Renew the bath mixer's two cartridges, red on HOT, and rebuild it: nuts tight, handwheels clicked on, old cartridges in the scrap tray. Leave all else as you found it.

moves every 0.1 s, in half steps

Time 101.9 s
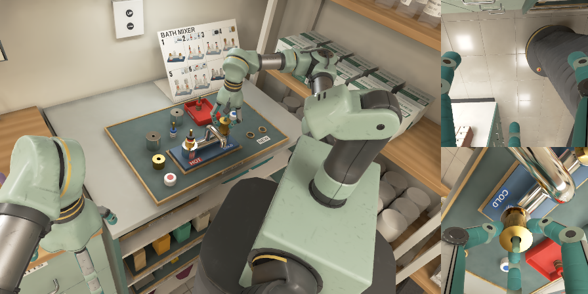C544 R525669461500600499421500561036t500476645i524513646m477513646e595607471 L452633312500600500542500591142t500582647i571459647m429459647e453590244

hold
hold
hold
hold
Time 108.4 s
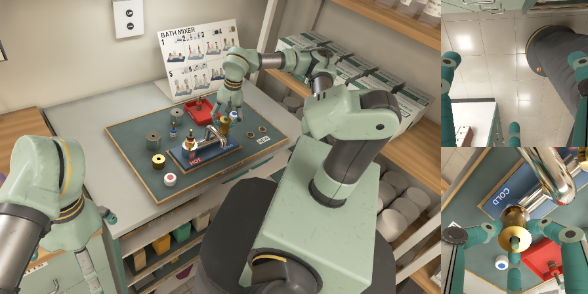C544 R525668461500600500418500557036t500474646i523512646m477513646e595607471 L452633312500600500542500591142t500582647i571459647m429459647e453590244

hold
R502492499
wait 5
R503496496
hold
hold
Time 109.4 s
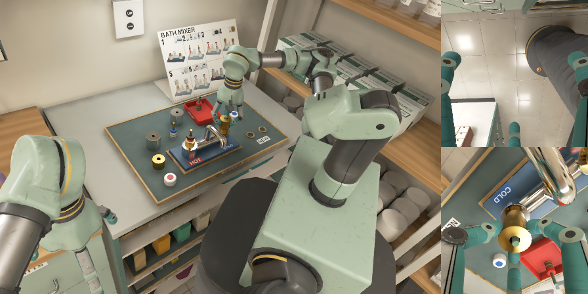C544 R525667461500600500416500554036t500474646i523512646m477513646e595607471 L452633312500600500542500591142t500582647i571459647m429459647e453590244

R501496497m518489491
hold
hold
R501472497500514500500
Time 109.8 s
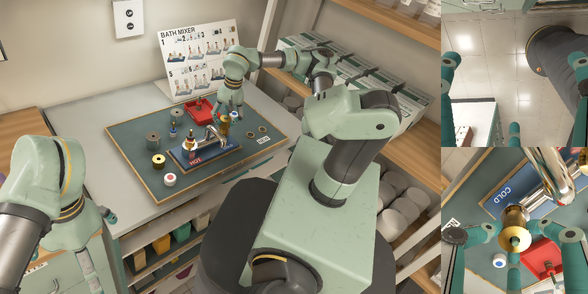C544 R525667461500600500416500555036t500474646i523512646m476512646e595607471 L452633312500600500542500591142t500582647i571459647m429459647e453590244

R501444497500528500500
R502410499501542502500
R507394505503548501500e500464496
R525424529502550499500
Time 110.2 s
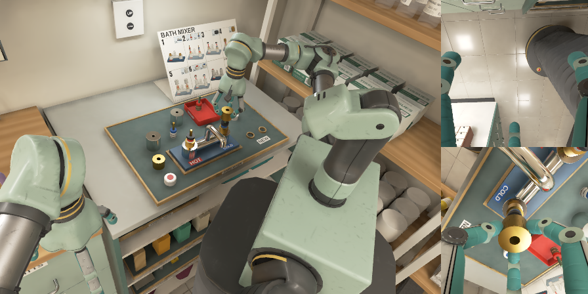C544 R525655462500600500429500570036t500474646i523512646m476512646e595604470 L452633312500600500542500591142t500582647i571459647m429459647e453590244

R547474556500550500500
R566540582500550500500
R576588595500550500500
R576624595500550500500
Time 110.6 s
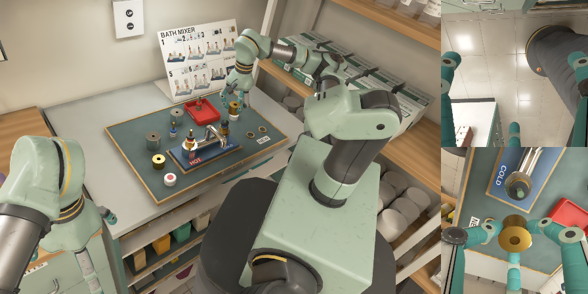C544 R534660473500600500449500586036t500474646i523513646m476512646e603609469 L452633312500600500542500591142t500582647i571459647m429459647e453590244

R569642587500552500500
R552646565502550499500
R536636544502550499500
R521606521502550499500
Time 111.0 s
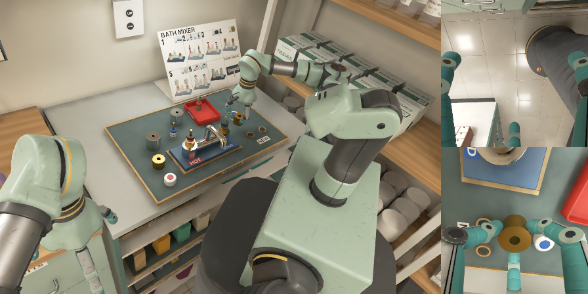C544 R541682484500600500473500596036t500474646i523513646m476512646e610617467 L452633312500600500542500591142t500582647i571459647m429459647e453590244

R511574508500548500500
R505542502501536502500
R502518499501522502500
hold
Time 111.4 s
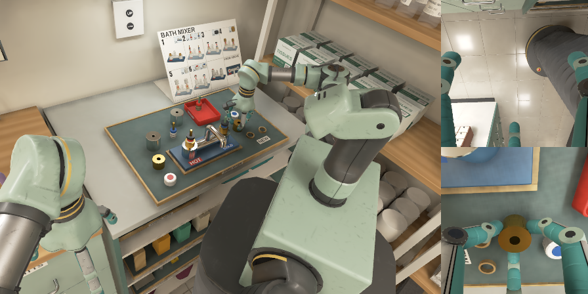C544 R542690485500600500491500600036t500474646i523513646m476512646e610618467 L452633312500600500542500591142t500582647i571459647m429459647e453590244

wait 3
Rt500510496i486494494m515492493
R501496497500498500500t500503499i495498498m505497498
Rt500499500i501500500m499500500
R501492497t500498500i502501500m499501500
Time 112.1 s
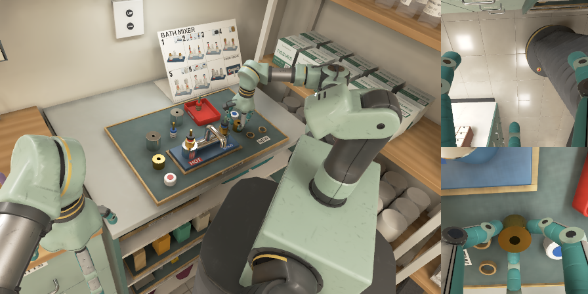C544 R542690485500600500492500600039t500473646i524513646m475513646e610618467 L452633312500600500542500591142t500582647i571459647m429459647e453590244

R501472497t500497500i503501500m498501500
R499444494t500496500i503502500m497502500
R488406479t500497500
R473374460t500498500m498502500
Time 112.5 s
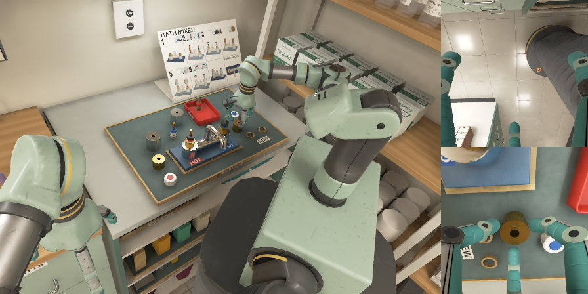C544 R542684484500600500491500600046t500469646i527515646m472515646e610618467 L452633312500600500542500591142t500582647i571459647m429459647e453590244

R455356436502498499500t500498500i502501500
R440352417501494497500i501501500
R431362401m499501500
R428378396499492498500t500499501i501501501
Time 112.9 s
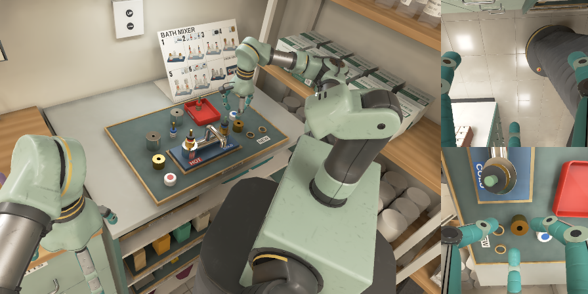C544 R534663474500600501490499599049t500467646i528516646m471516646e604612469 L452633312500600500542500591142t500582647i571459647m429459647e453590244

R438414409
R452450426
R472478454
R486492476498498501500
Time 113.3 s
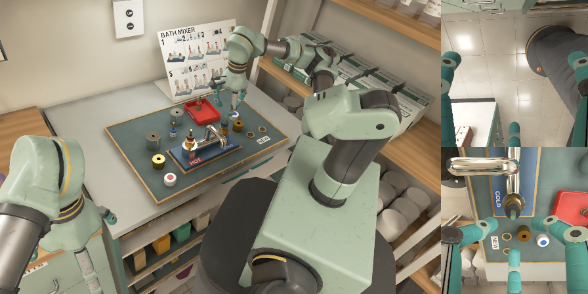C544 R526653462501600501487500599051t500467647i529517647m471516647e595604470 L452633312500600500542500591142t500582647i571459647m429459647e453590244

hold
hold
hold
R501498497
R501500497t500505500i496498500m504498500
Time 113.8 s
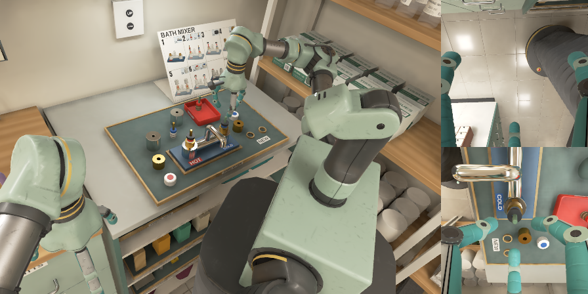C544 R525653461500600500486500599051t500467647i529517647m471516647e594604471 L452633312500600500542500591142t500582647i571459647m429459647e453590244

R502514499t500506500i495497500
R502532499t500506500i495497500m504498500
R503550501502500499500t500506500i495497500m504498500
R502562499t500506500i495497500m504498500
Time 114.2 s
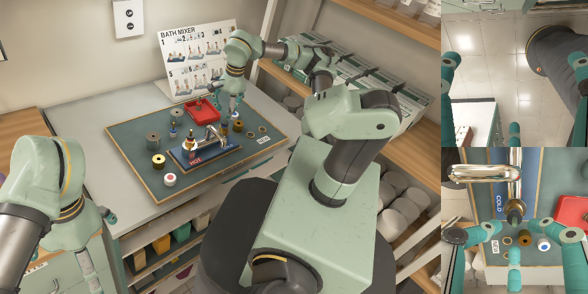C544 R525656461500600500486500599039t500474647i524514647m475514646e594605471 L452633312500600500542500591142t500582647i571459647m429459647e453590244

R502558499t500506500i495497500m504498500
R503546498t500506500i495497500m504498500
R503528498t500506500i495497500m504498500
Rt500506500i495497500m504498500
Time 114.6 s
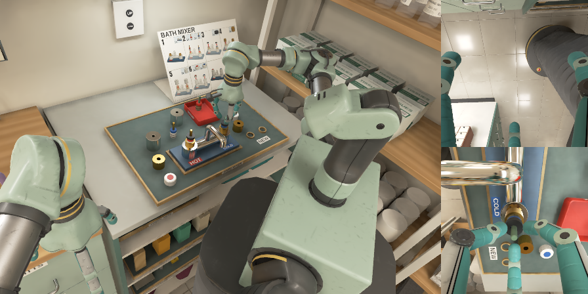C544 R525664461501600500486500599028t500480647i519511647m479512647e594608471 L452633312500600500542500591142t500582647i571459647m429459647e453590244

Rt500506500i495497500m504498500
Rt500506500i495497500m504498500
R501498497t500506500i494497500m504498500
Rt500506500i494497500m504497500
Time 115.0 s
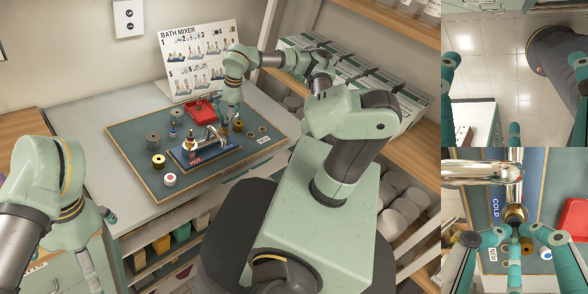C544 R525665461501600500486500599014t500488647i513507647m484510647e594608471 L452633312500600500542500591142t500582647i571459647m429459647e453590244

Rt500506499i494497499m504497500
Rt500501499i498499499m504497500
Rm505498500
Rm505498500
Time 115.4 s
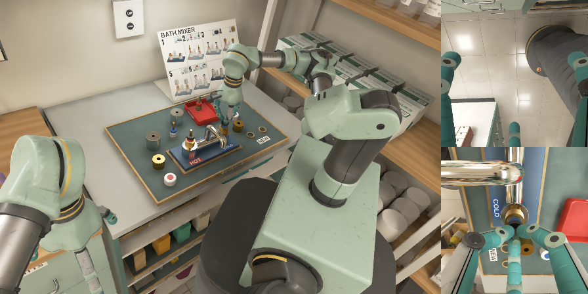C544 R525665461501600500486500599007t500490647i510506647m488507647e594608471 L452633312500600500542500591142t500582647i571459647m429459647e453590244

Rm505497500
Rt500508496i489494494m509495495
Rt500516491i479488486m517490487
Rt500516491i479488486m518490487
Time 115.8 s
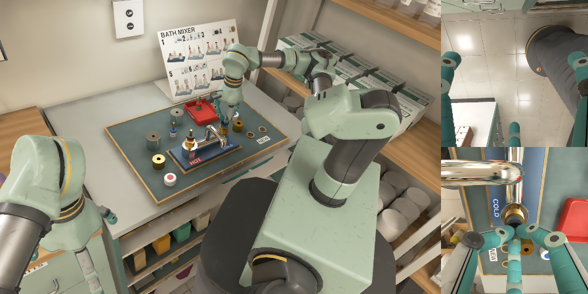C544 R525665461501600500486500599004t500492646i509505647m491505646e594608471 L452633312500600500542500591142t500582647i571459647m429459647e453590244

Rt500514492m517491488
R501492497
R501474497t500514492m518490488
R500448500500502500500i479488486
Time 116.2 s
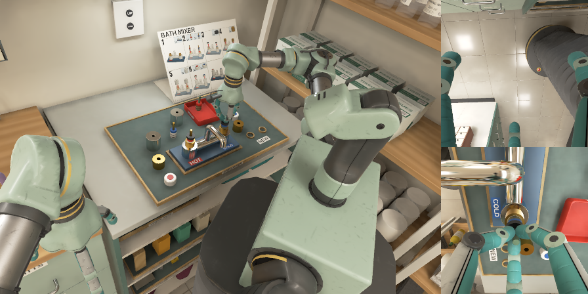C544 R525665461501600500487500599003t500492646i509505646m491505646e594608471 L452633312500600500542500591142t500582647i571459647m429459647e453590244

R493420516500506500500t500515491i479488485m519490487
R483404539500512500500m519490486
R466422578500522500500t500516491i478488485m520490486
R451456614500530500500t500517490i477487483m521489485
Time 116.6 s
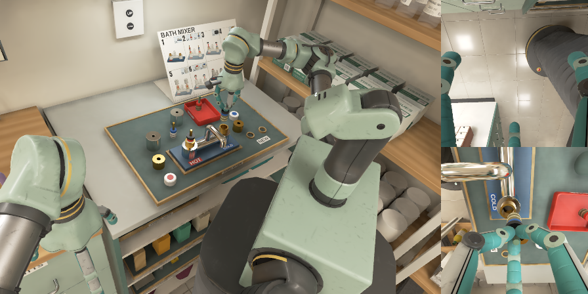C544 R523653466500600500491500600003t500492646i509505646m491505646e592604471 L452633312500600500542500591142t500582647i571459647m429459647e453590244

R441504636500536500500t500519488i474486480m523488482
R438548644500536500500m524487482
R444588634503534501500
R452618616503530501500
